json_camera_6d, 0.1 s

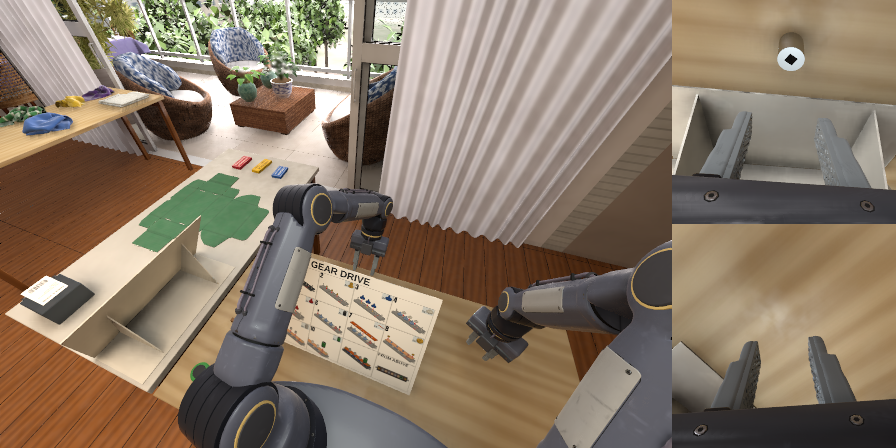R 373 323 660, 0 71 71, 57 58 -58, 37. L 92 146 829, -13 90 41, 93 25 -25, 48. Base. Camera 1596, 0 -71 -71
{"right": {"position": [0.373, 0.323, 0.660], "rotation": [0.823, -0.401, 0.402, 0.568, 0.582, -0.582], "gripper": 0.037}, "left": {"position": [0.092, 0.146, 0.829], "rotation": [0.331, -0.352, 0.876, 0.934, 0.253, -0.251], "gripper": 0.048}, "base": [0.000, 0.000, 0.000]}

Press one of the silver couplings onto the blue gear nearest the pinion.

{"right": {"position": [0.373, 0.323, 0.660], "rotation": [0.823, -0.401, 0.403, 0.568, 0.581, -0.582], "gripper": 0.037}, "left": {"position": [0.096, 0.173, 0.858], "rotation": [0.281, -0.337, 0.898, 0.952, 0.218, -0.216], "gripper": 0.048}, "base": [0.000, 0.000, 0.000]}
